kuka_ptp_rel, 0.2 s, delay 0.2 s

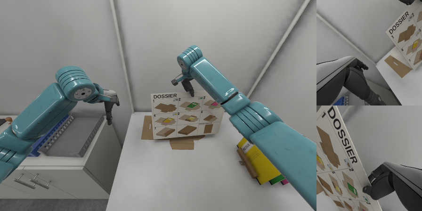R joints 76 9 -47 67 22 -103 10, 609 -170 1172, -12 -47 -87, 96 17 -22, 0, tips 15 38 123, 21 49 124, 2 49 123. L joints 58 39 -41 120 43 -104 52, 480 195 1163, 0 0 -100, -100 0 0, 71, tips 15 12 123, 16 -104 124, 6 -43 75. Torso joints 430. Base. Camera 120 -1 1498, 77 1 -64, 1 -100 0

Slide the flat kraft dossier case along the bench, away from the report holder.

R: PTP_REL {A1 -0.11, A2 0.16, A3 0.03, A4 0.63, A5 0.01, A6 -0.36, A7 0.16}
L: PTP_REL {A1 -0.06, A2 0.12, A3 0.09, A4 0.39, A5 0.07, A6 -0.16, A7 0.17}
L: GRIP(71.4)
SET_base({forward 16.8, left -9.2, turn_left 0.68})
